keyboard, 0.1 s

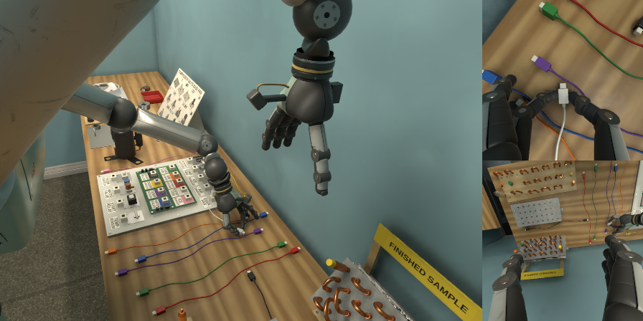R 109 285 467, 0 100 0, -38 0 93, 126, tips 0 -75 145, 23 74 147, 0 74 147, -23 74 147. L 30 789 823, 37 90 -23, -57 2 -82, 14, tips 0 18 144, 23 -78 145, 0 -14 147, -23 -82 142. Base. Camera 807, 3 53 85, 100 -5 0

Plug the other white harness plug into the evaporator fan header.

L> z2 ring 0 1 1
